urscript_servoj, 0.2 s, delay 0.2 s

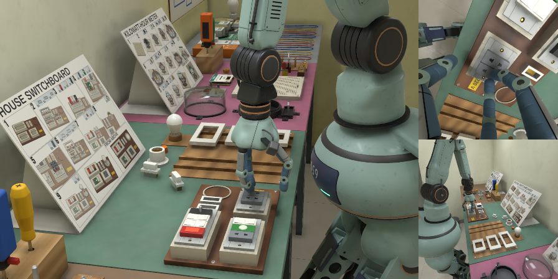R joints -18 16 145 -12 12 54, 255 90 75, 1 0 -100, 91 -42 1, 39, tips 0 -59 147, 10 7 149, -8 7 148. Torso joints 284. Base. Camera 548 1079 611, -18 -90 -39, -98 21 -3
servoj([-0.3164, 0.2820, 2.5313, -0.2054, 0.2018, 0.9458])
rq_move(186)
set_thumb([0.000, -0.059, 0.147])
set_index([0.010, 0.007, 0.149])
set_middle([-0.008, 0.007, 0.148])
set_torso([0.284])
set_base([0.000, 0.000, 0.0000])

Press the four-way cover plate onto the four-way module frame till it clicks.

servoj([-0.3134, 0.2710, 2.5297, -0.1875, 0.2147, 0.9238])
rq_move(189)
set_index([0.009, 0.005, 0.147])
set_middle([-0.009, 0.004, 0.146])
set_base([0.000, 0.000, -0.0001])
